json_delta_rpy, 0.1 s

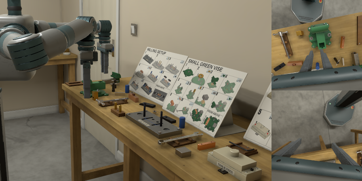R 375 -371 189, 0 0 -100, 0 100 0, 128. L 496 236 145, 0 0 -100, -30 95 0, 29. Base. Camera 343 -1667 535, 17 95 -26, 98 -17 2

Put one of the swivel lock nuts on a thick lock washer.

{"left": {"position": {"x": 12.3, "y": 12.6, "z": -10.2}, "rotation": {"roll": -0.1, "pitch": 0.1, "yaw": -0.8}, "grip": 0.36}}
